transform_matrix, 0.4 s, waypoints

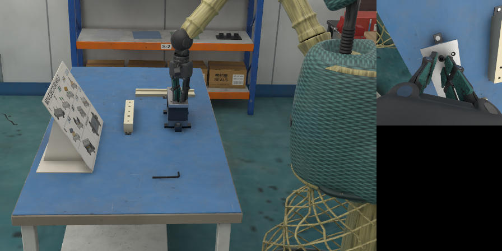R 637 -185 133, 0 0 -100, 95 -32 0, 20. Base. Camera 320 1801 922, 13 -90 -42, -99 -16 3
matrix: 0.322 0.947 -0.004 0.637 0.947 -0.322 0.002 -0.185 0.000 -0.004 -1.000 0.133; gripper: 0.020
base: 0.000 0.000 0.000

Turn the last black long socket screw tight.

matrix: 0.017 1.000 -0.001 0.642 1.000 -0.017 -0.001 -0.184 -0.001 -0.001 -1.000 0.135
